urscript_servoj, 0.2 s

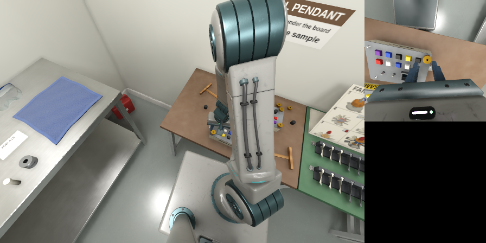R joints -47 33 -27 141 57 17 137, 352 118 93, 0 0 -100, -18 98 0, 33. Torso joints 572. Base. Camera -17 172 784, 45 16 -88, 33 -94 0
servoj([-0.8117, 0.5695, -0.4765, 2.4595, 1.0005, 0.3011, 2.3872])
rq_move(178)
set_torso([0.572])
set_base([0.000, 0.000, 0.0000])

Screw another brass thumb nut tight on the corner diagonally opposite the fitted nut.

servoj([-0.7156, 0.5450, -0.5191, 2.4134, 0.8332, 0.3549, 2.1905])
set_base([0.000, 0.000, -0.0004])
